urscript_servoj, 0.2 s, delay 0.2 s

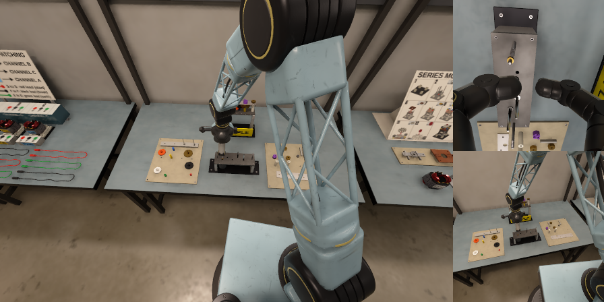R joints -35 34 -1 117 0 27 27, 554 331 1027, 5 2 -100, 99 12 5, 15, tips 0 -20 158, 30 124 158, 0 18 160, -30 125 157. Torso joints 651. Base. Camera 10 216 1791, 56 10 -82, 17 -98 0
servoj([-0.6128, 0.5876, -0.0211, 2.0353, 0.0001, 0.4633, 0.4706])
rq_move(230)
set_thumb([0.000, -0.020, 0.158])
set_index([0.030, 0.124, 0.158])
set_middle([0.000, 0.018, 0.160])
set_ring([-0.030, 0.125, 0.157])
set_torso([0.651])
set_base([0.000, 0.000, 0.0000])

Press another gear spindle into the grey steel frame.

servoj([-0.7243, 0.6909, -0.0308, 1.8424, 0.0055, 0.5533, 0.5708])
rq_move(231)
set_index([0.030, 0.125, 0.157])
set_ring([-0.030, 0.124, 0.157])
